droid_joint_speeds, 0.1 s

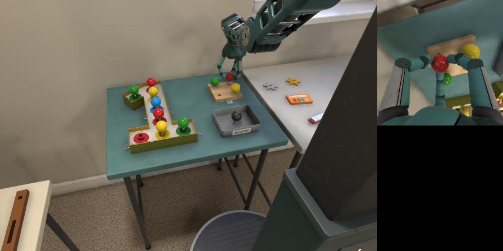R joints 6 37 45 -26 -57 -131, 602 -83 62, -7 6 -100, -70 70 9, 33, tips 0 -25 152, 21 12 152, -21 12 152. Torso joints 724. Base. Camera -258 323 637, 71 -18 -68, -25 -97 -1

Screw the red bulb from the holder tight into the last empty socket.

[0.00, -0.08, 0.52, 0.10, -0.40, -0.21, 0.88, 0.000, 0.000, 0.000, 0.000, 0.000, 0.000, 0.000, 0.000, 0.000, 0.000, 0.000, 0.000, 0.00]
